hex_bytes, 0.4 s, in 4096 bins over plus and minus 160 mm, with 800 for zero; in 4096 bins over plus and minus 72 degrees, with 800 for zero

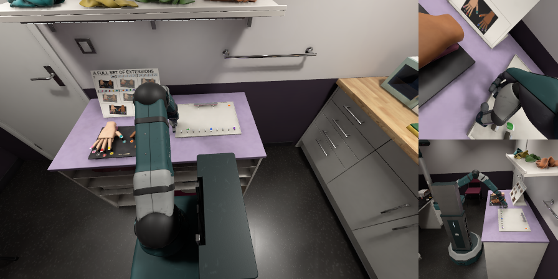R -225 773 695, 3 97 -24, -13 24 96, 19, tips 17 23 107, 17 70 108, 6 43 74. Base. Head -94 52. Camera 781, 0 78 62, 100 0 0

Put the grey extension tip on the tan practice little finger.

7D37F87EB80080380ECDB800800800800800800800800800800800800800800
